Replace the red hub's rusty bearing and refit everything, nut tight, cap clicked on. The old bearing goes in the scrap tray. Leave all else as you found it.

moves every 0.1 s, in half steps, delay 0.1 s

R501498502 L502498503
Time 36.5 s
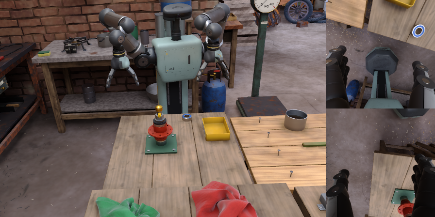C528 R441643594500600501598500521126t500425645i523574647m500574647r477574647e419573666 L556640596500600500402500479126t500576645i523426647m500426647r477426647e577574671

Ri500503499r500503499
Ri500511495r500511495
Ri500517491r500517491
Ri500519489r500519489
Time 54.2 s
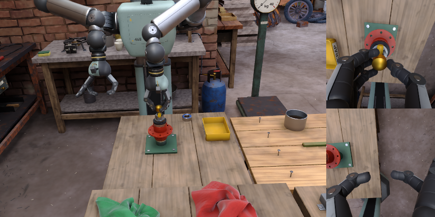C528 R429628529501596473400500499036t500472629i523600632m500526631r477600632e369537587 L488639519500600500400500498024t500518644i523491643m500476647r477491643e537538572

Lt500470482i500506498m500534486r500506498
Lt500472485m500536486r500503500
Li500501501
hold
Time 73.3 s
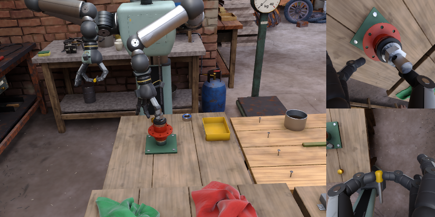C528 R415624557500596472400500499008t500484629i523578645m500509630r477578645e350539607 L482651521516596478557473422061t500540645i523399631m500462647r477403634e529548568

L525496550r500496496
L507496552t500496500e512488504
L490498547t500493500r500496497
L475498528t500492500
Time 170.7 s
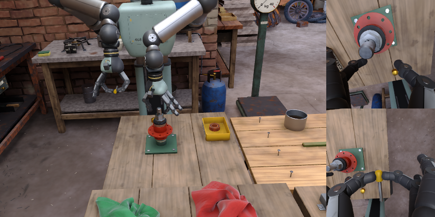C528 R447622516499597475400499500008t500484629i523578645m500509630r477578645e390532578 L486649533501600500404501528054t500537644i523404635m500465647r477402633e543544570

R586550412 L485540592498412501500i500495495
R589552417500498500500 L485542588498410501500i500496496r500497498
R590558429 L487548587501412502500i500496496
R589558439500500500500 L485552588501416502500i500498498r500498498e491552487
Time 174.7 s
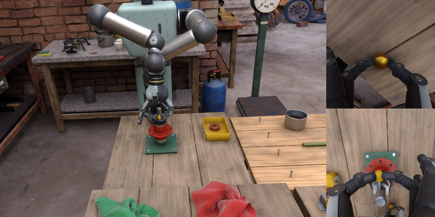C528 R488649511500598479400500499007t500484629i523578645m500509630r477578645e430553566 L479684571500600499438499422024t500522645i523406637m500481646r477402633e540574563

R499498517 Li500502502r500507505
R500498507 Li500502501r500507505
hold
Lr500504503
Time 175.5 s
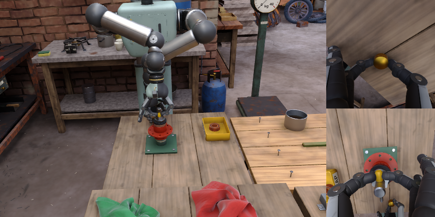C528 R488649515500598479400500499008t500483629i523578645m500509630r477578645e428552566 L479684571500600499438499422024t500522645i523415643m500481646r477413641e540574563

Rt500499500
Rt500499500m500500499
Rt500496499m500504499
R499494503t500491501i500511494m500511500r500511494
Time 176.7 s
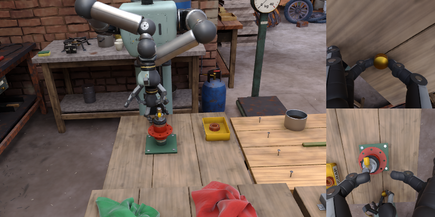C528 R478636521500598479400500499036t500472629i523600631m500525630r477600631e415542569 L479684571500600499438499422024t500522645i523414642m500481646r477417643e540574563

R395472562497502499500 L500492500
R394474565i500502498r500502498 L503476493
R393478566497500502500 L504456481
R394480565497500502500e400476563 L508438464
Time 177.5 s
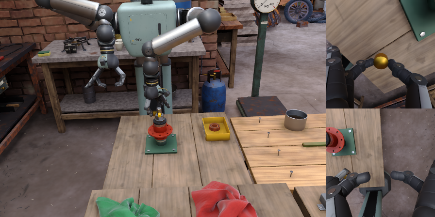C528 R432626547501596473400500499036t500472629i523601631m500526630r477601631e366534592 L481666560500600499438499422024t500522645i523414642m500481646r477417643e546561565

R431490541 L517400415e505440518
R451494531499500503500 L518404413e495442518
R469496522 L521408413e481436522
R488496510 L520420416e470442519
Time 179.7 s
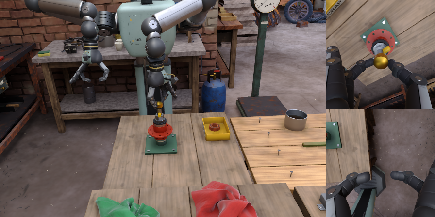C528 R415624557500596472400500499036t500472629i523601631m500526630r477601631e350540607 L489634519500600499438499422024t500522645i523414642m500481646r477417643e541542570

L502510503
L502514503499500498500
L502514503
L502510503
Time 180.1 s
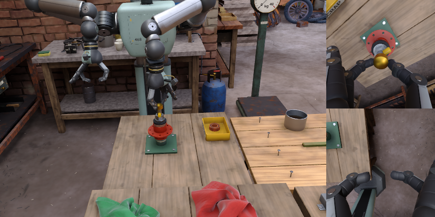C528 R415624557500596472400500499036t500472629i523601631m500526630r477601631e350540607 L489636519501600499437500422024t500522645i523414642m500481646r477417643e541543570

L502504503
hold
hold
Lt500489496i500498499m500516494r500496498
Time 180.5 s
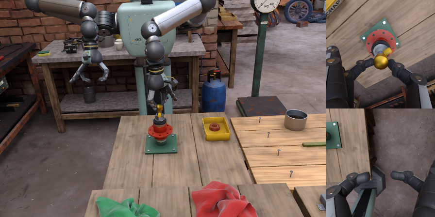C528 R415624557500596472400500499036t500472629i523601631m500526630r477601631e350540607 L489637520501600499438500422024t500522645i523414642m500481646r477417643e541543570

Lt500497499i500499500m500504499r500499499
Lt500501500m500499500r500501500
Lr500501501
Lt500501500r500503502
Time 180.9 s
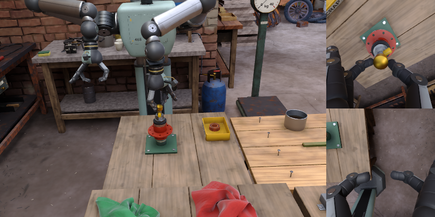C528 R415624557500596472400500499036t500472629i523601631m500526630r477601631e350540607 L489637519501600499438500422027t500523645i523414642m500479647r477417643e541543570

Lt500501500m500500499
Lt500504500i500496498m500496500r500497498
L501500502t500509500i500493495m500491500r500490494
L501514502t500512500i500488492m500488500r500488492
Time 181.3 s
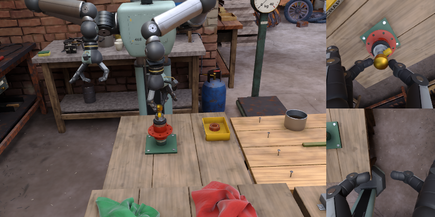C528 R415624557500596472400500499036t500472629i523601631m500526630r477601631e350540606 L489638519501600499438500422031t500525645i523413641m500477646r477417644e541543570

L501530502t500512500i500492494m500488500r500486490
L501544502t500512500i500492493m500489500r500488491
L501554502501500502500t500512500m500489500r500492494
L504560502t500512500m500488500r500495496
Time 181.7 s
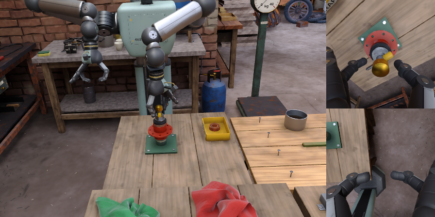C528 R415624557500596472400500499036t500472629i523601631m500526630r477601631e350540607 L489645519501600499438500422057t500538645i523405636m500463646r477401633e540547568

L504558502t500512500i500496496m500488500r500497497
L501548502
L500538504r500498498
L502528503
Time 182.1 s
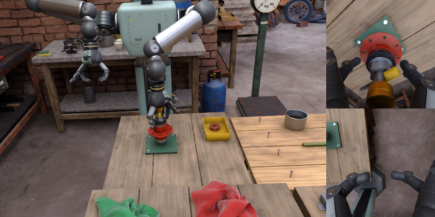C528 R415624557500596472400500499036t500472629i523601631m500526630r477601631e350540607 L489657519501600500438500422081t500550645i523405636m500451647r477400632e540554566

L501520502r500496496
L501518502
L502520503
L502528503501500502500r500498498
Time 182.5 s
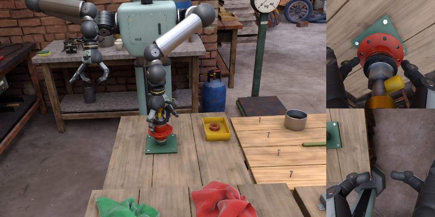C528 R415624557500596472400500499036t500472629i523601631m500526630r477601631e350540607 L489660519500600499438499422083t500551645i523406636m500450646r477400631e540557565

L502534503
L505534504
hold
hold
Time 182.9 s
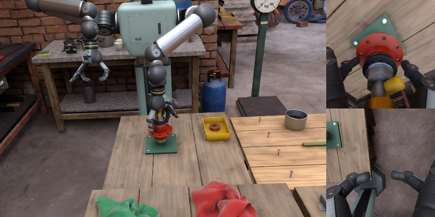C528 R415624558500596472400500499036t500472629i523601631m500526630r477601631e350540606 L488660519499600498438498422084t500551645i523406636m500450646r477400632e540558565

L505512504
R503498498 L505488504
L504454502e496464509
L502418503e500448514
L502396506
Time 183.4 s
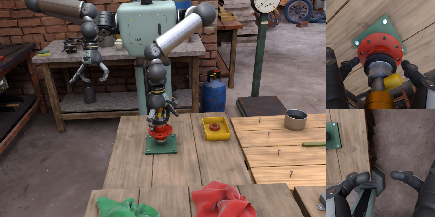C528 R415625556500596473400500499036t500472629i523601631m500526630r477601631e350540606 L489657519500600499438499422084t500551645i523406636m500450646r477400632e540555566

L502394506
L502410503
L504428502
L506434510502500499500
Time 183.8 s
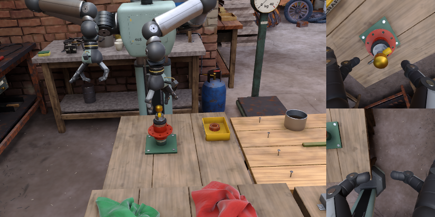C528 R415624557500596472400500499036t500472629i523601631m500526630r477601631e350540607 L489636519499600499438499422084t500551645i523406636m500450646r477400632e541543570

L510434520
L511432529502500499500e498446527
L513432535503500498500e495442534
L509444530
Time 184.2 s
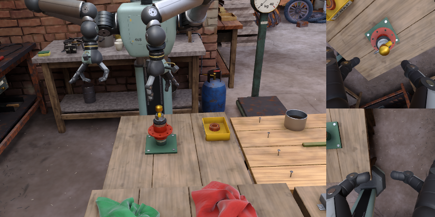C528 R415624557500596472400500499036t500472629i523601631m500526630r477601631e350540606 L490622523500600500438500422084t500551645i523406636m500450646r477400632e542533575

L508464521
L506480510
hold
hold
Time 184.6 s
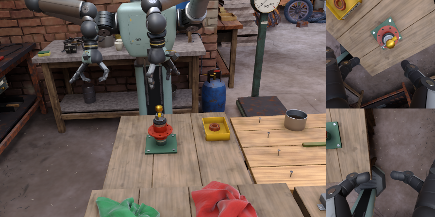C528 R415624557500596472400500499036t500472629i523601631m500526630r477601631e350540606 L491613527501600501438501422084t500551645i523406636m500450646r477400632e543527579

hold
hold
hold
hold
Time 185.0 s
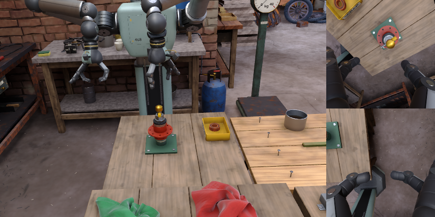C528 R415624557500596472400500499036t500472629i523601631m500526630r477601631e350540606 L491613527501600501438501422084t500551645i523406636m500450646r477400632e543527579

hold
hold
hold
hold
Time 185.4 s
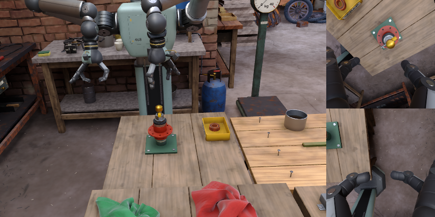C528 R415624557500596472400500499036t500472629i523601631m500526630r477601631e350540606 L491613527501600501438501422084t500551645i523406636m500450646r477400632e543527579

done
